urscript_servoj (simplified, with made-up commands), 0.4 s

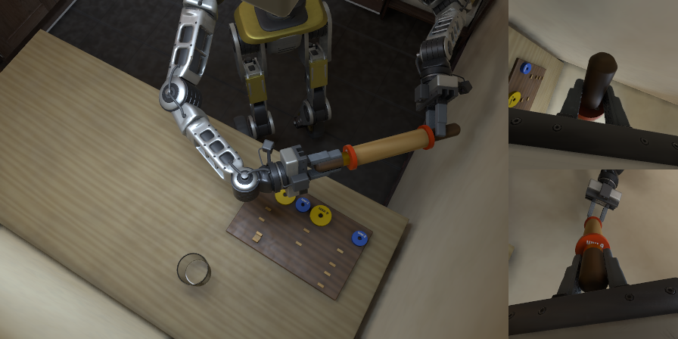R joints 69 31 -59 61 -31 68 165, 566 -57 273, -2 100 -5, -41 4 91, 30. L joints 31 49 -28 121 -157 42 -47, 560 192 261, 93 -34 -14, 17 6 98, 30. Torso joints 428. Base. Camera 859 -290 1139, -35 6 -94, 26 97 -4
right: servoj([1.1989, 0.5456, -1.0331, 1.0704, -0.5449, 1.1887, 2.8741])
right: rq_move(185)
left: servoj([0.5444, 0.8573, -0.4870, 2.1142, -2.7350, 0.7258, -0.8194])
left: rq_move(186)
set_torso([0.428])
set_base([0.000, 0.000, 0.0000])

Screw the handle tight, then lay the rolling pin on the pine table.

right: servoj([1.1959, 0.5436, -1.0259, 1.0695, -0.5509, 1.1905, 2.8433])
right: rq_move(151)
left: servoj([0.5369, 0.8523, -0.4792, 2.1163, -2.7411, 0.7202, -0.8084])
left: rq_move(255)
set_base([0.000, 0.000, -0.0003])
